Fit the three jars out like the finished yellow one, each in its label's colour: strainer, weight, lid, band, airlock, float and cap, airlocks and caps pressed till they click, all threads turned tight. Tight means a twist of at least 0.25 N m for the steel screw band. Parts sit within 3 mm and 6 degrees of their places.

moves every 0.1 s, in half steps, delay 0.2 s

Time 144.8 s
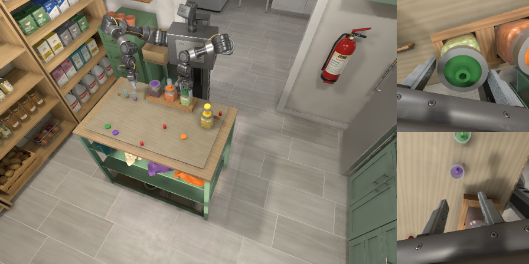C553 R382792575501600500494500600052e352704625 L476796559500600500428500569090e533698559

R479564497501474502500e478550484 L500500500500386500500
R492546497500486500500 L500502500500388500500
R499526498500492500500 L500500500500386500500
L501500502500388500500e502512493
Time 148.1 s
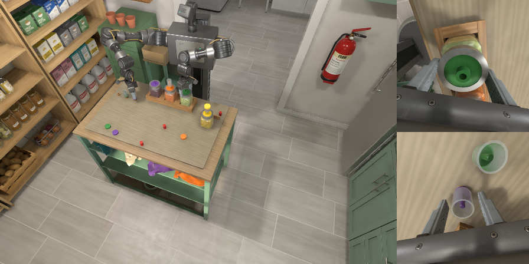C553 R376817574500600501469499595052e345723620 L476796559500600500424500435079e534704555

R500498500 L500500500500618500500
R500484500 L500500500498616501500
R500464500 L500500500498618501500
R504432502500498500500 L499500498498618501500e496484514
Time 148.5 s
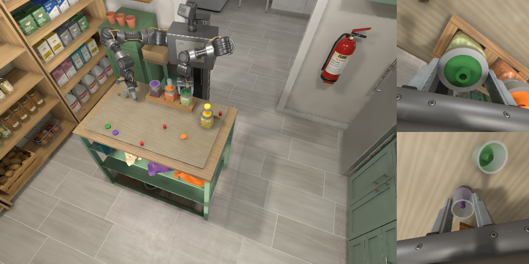C553 R376816574500600501469499595033e345723620 L476796559500600500401500511079e533701557

R510404502500496500500 L499500498500618500500
R525388505500492500500 L500500500500618500500
R541390507500490500500e531422518 L500500500500616500500e495484512
R563400509500486500500e546414510 L500500500500618500500
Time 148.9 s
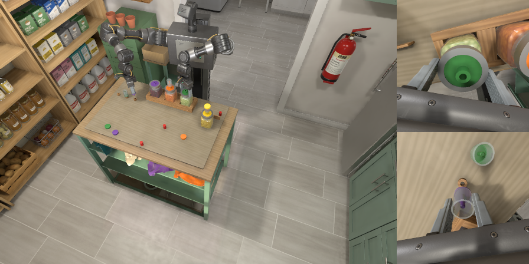C553 R378799574500600500467500594033e347714624 L476796559501600500448500585079e532697560

R581414514500484500500e551422504 L500500500500618500500
R598432518500484500500 L500500500500620500500
R608448520502484499500 L500500500500618500500
R606462519502484499500 L498498501500618500500e495484515
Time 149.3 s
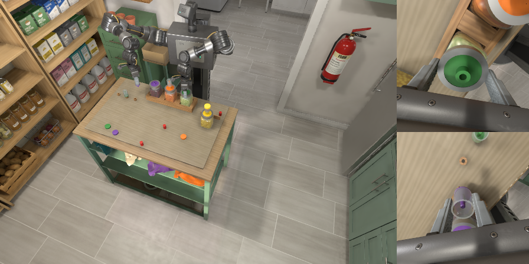C553 R390782576499600499459500591033e354701625 L476797559500600500516500599079e531695562

R598470518502486499500 L498498501500618500500
R576478514502490499500 L498498501500618500500
R553484509500492497500 L500500500500616500500e492484515
R528494505 L500500500500604500500
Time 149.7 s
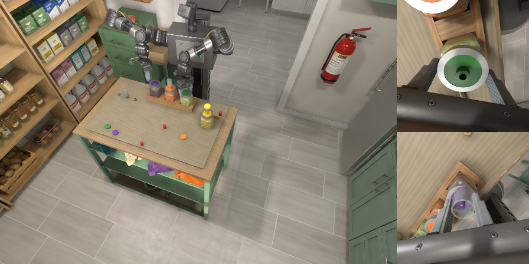C553 R412774580499600500449499586033e366691621 L476797559500600500587500549079e530692565

R510498502 L500500500500580500500
R503500500500500500500 L500500500500548500500
L500500500
hold
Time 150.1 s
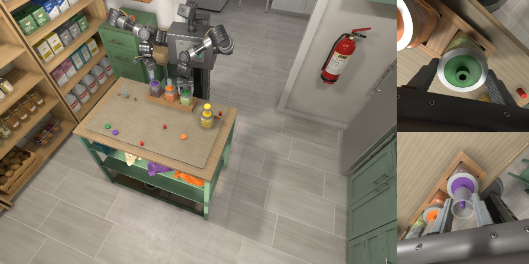C553 R415773581500600500448500585033e367690620 L476797559500600500600500498080e528690567

hold
hold
R505510503
R512520505
R512524505e506504489
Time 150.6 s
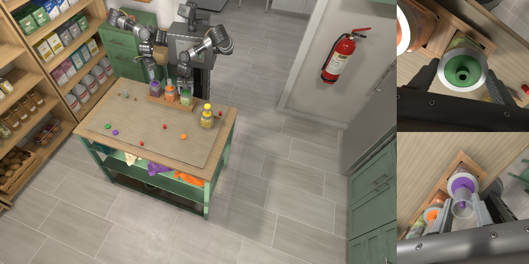C553 R416773581500600500448500585033e368690619 L476797559500600500600500496079e528690567

R507524502
R501522502
R501520502
R500512500
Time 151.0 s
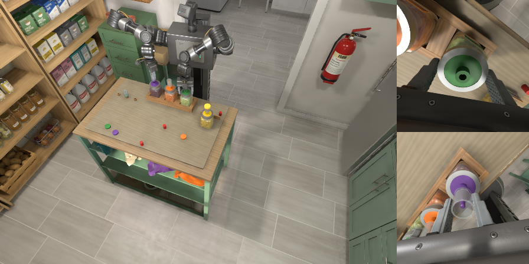C553 R418778581500600500447500585033e368691617 L476797559500600500600500496079e528690567

R500506500
hold
hold
hold
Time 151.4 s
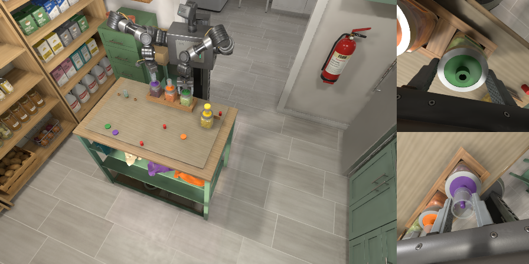C553 R418781581500600500447500585033e368693616 L476797559500600500600500496079e528690567

R500508500
R500516500
R500520500
R500522500
R500526500
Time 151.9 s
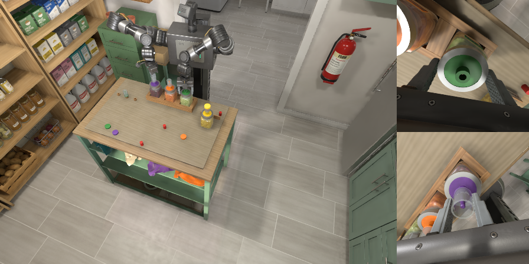C553 R418782581500600500447500585033e368694615 L476797559500600500600500496079e528690567

R500530500
hold
hold
R498516501
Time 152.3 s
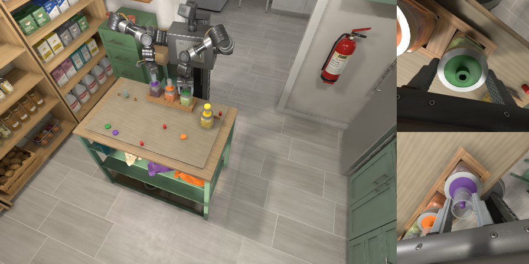C553 R418783581500600500448500585033e368694614 L476797559500600500600500496079e528690567

R498506501
R500498500
R500494500
R500492500
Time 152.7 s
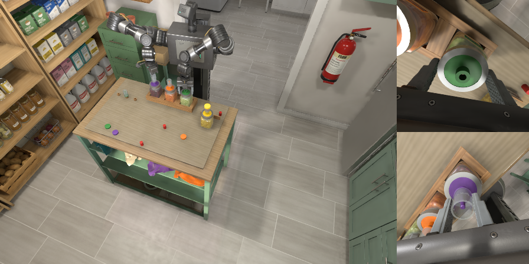C553 R418783581500600500448500585033e367694615 L476797559500600500600500496079e528690567

hold
hold
R501498502 L500500500500504500513
R501502502500500500513
hold
